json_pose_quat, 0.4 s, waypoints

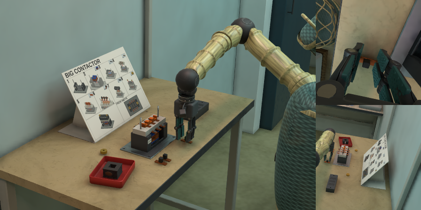R 557 34 39, 0 0 -100, 100 -8 0, 30. Camera -101 1670 937, 39 -83 -40, -90 -44 1
{"arm": {"position": [0.557, 0.034, 0.039], "rotation": [0.001, 0.735, 0.678, 0.000], "gripper": 0.030}}

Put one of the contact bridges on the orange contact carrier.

{"arm": {"position": [0.557, 0.034, 0.031]}}
